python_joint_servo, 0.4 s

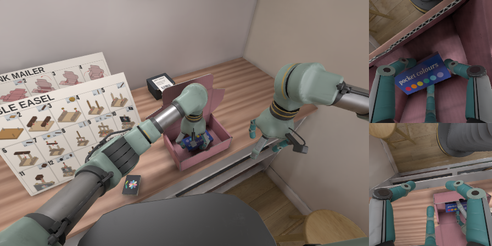R joints 72 63 -69 131 129 -122 38, 370 -291 950, 0 1 -100, 34 94 1, 70, tips 0 -43 146, 38 22 146, -38 21 146. L joints 57 -10 -60 66 92 -130 38, 503 -101 822, -1 0 -100, -34 94 0, 65, tips 0 40 146, 36 -20 146, -35 -20 147. Torso joints 374. Base. Head -8 49. Camera 104 -14 1405, 65 -9 -75, -14 -99 0
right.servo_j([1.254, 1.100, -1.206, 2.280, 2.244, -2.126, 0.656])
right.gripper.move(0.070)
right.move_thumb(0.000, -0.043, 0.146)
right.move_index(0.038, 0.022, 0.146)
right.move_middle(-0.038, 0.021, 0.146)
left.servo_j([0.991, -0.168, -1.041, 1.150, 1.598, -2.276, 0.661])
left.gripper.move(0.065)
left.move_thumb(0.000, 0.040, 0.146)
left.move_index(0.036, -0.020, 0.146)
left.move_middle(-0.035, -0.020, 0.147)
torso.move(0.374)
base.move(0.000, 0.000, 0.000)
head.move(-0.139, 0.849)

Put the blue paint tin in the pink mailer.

right.servo_j([1.252, 1.101, -1.205, 2.280, 2.243, -2.125, 0.653])
right.gripper.move(0.071)
right.move_index(0.037, 0.021, 0.146)
right.move_middle(-0.037, 0.021, 0.146)
left.servo_j([0.956, -0.173, -1.046, 1.111, 1.506, -2.197, 0.583])
left.gripper.move(0.050)
left.move_thumb(0.000, 0.027, 0.143)
left.move_index(0.019, -0.011, 0.142)
left.move_middle(-0.017, -0.012, 0.142)
